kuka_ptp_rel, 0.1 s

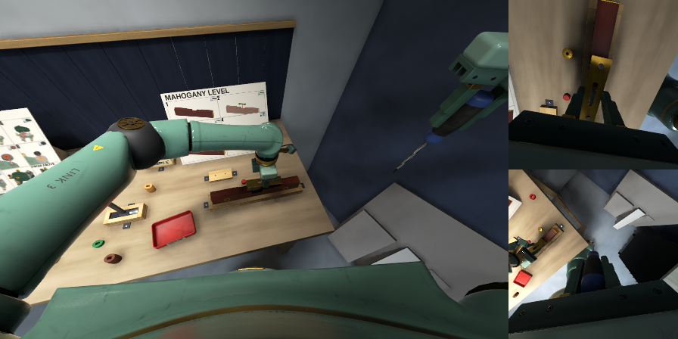R joints 131 77 -101 119 164 -141 -64, 334 -372 432, 0 -2 -100, -30 -95 2, 29. L joints 79 -3 -104 70 106 -86 15, 433 -64 104, 0 -1 -100, -100 -8 0, 31. Torso joints 441. Base. Head -4 54. Camera 108 -5 628, 58 -4 -81, -6 -100 0

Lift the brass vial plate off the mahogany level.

R: GRIP(0.0)
L: PTP_REL {A1 -1.20, A2 -3.14, A3 1.52, A4 -4.58, A5 -0.32, A6 -1.41, A7 -11.97}
L: GRIP(25.1)
